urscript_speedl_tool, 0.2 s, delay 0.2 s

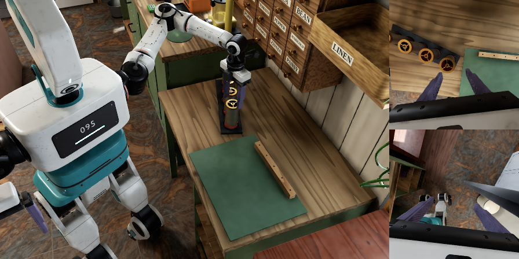R -426 731 354, 0 100 0, -84 0 -54, 128. L 137 935 1058, 1 100 1, 57 0 -82, 73. Base. Camera 1128, -1 72 69, 100 2 0

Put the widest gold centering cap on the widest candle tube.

speedl(in_tool([0.000, 0.000, 0.000, 0.00, 0.00, 0.00]), a=5) # right
rq_move(0) # right
speedl(in_tool([-0.075, 0.078, -0.040, 0.00, 0.00, 0.00]), a=5) # left
rq_move(109) # left
set_base([0.000, 0.000, 0.00])
